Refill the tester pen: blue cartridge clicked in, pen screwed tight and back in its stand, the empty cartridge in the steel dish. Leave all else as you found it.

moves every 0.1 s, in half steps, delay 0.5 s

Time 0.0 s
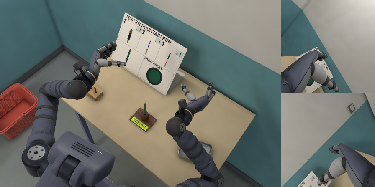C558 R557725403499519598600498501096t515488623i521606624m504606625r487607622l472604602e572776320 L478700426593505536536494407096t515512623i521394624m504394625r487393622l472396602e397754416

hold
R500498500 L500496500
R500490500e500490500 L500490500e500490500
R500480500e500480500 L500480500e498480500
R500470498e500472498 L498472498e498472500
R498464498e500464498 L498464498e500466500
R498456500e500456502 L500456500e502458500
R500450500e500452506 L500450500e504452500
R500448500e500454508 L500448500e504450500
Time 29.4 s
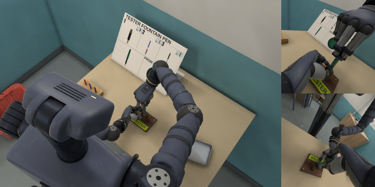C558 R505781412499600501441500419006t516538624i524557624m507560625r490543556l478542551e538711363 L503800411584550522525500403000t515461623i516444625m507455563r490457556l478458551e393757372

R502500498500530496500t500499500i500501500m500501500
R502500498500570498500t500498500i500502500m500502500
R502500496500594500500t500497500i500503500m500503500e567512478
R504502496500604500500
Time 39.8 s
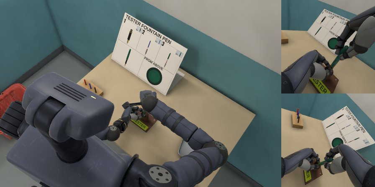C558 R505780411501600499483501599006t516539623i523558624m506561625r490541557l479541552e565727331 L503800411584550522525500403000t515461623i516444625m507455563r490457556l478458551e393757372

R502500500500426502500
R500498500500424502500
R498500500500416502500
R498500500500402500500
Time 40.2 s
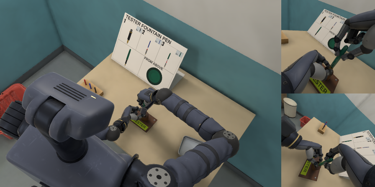C558 R505780411501600499425501566006t516539623i523558624m506561625r490543556l478542551e571712336 L503800411584550522525500403000t515461623i516444625m507455563r490457556l478458551e393757372

R498500498500394500500
R498500500498392500500
R498500500498392500500
R498500498500392500500
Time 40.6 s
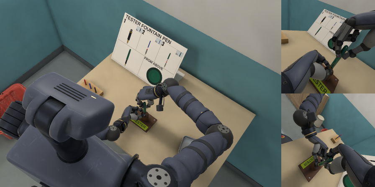C558 R506780411500600500401500514006t516538623i523558624m506561625r490543556l478542551e564713343 L503800411584550522525500403000t515461623i516444625m507455563r490457556l478458551e393757372

R500500498500390498500e401474556
R500500498500390496500t498510497i500497500m500496499
R500498500500404498500
R500498498498426498500
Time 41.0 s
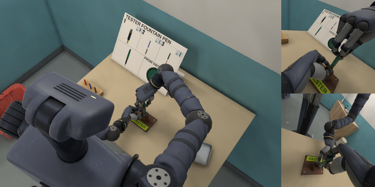C558 R505780412499600500415499447006t516538623i523558624m506561625r490543556l478542551e551713355 L503800411584550522525500403000t515461623i516444625m507455563r490457556l478458551e393757372

R502498498498454498500
R502496498500480498500t499508497i499496498m500494497
R502492498500494498500
R502488498
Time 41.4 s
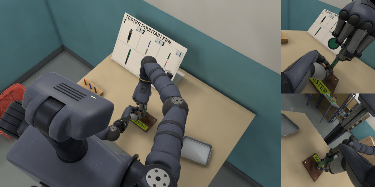C558 R505780412499600501479500402006t516539623i524558625m506561625r490543556l478542551e531708366 L503800411584550522525500403000t515461623i516444625m507455563r490457556l478458551e393757372

R502488498
hold
hold
hold
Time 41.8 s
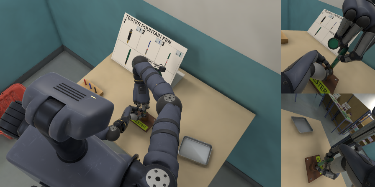C558 R505779412499600500508500400006t516539623i524558625m507561625r490543556l478542551e526707368 L503800411584550522525500403000t515461623i516444625m507455563r490457556l478458551e393757372

hold
R500478500
R500452500e522468501 Lt510468483i508535479
R502428500
R502420498500506500500
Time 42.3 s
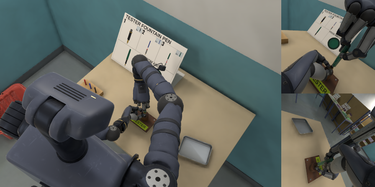C558 R505778412499600499508499400006t515539623i524558625m507561625r490543556l478542551e526706368 L503800411584550522525500403000t515461623i516444625m507455563r490457556l478458551e393757372

R504438502500534500500
R506466506500564500500
R511490515500580500500
R515504519498584500500e531510486
